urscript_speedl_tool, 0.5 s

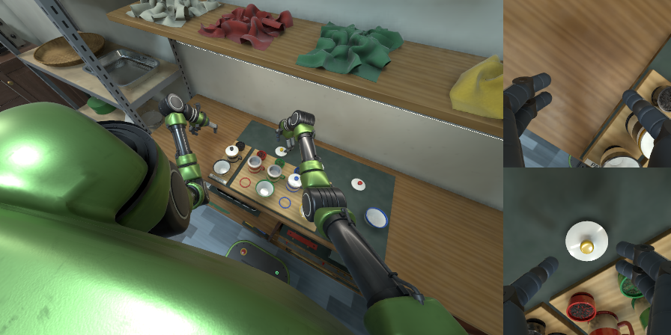R 167 707 564, 0 100 -1, 51 -1 -86, 64, tips 0 -41 145, 12 40 147, -12 40 146. L -235 642 598, 0 95 31, 100 0 2, 79, tips 0 49 145, 12 -48 147, -12 -47 147. Base. Camera 1630, 0 86 51, 100 0 0

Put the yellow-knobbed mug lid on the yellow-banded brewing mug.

speedl(in_tool([-0.002, -0.001, 0.020, 0.00, 0.00, 0.00]), a=5) # right
rq_move(160) # right
set_thumb([0.000, 0.021, 0.000]) # right
set_index([0.000, -0.020, 0.000]) # right
set_middle([0.000, -0.021, 0.000]) # right
speedl(in_tool([-0.001, 0.000, -0.001, 0.00, 0.00, 0.00]), a=5) # left
rq_move(93) # left
set_thumb([0.000, 0.000, 0.000]) # left
set_index([0.000, 0.000, 0.000]) # left
set_middle([0.000, 0.000, 0.000]) # left
set_base([0.000, 0.000, 0.000])
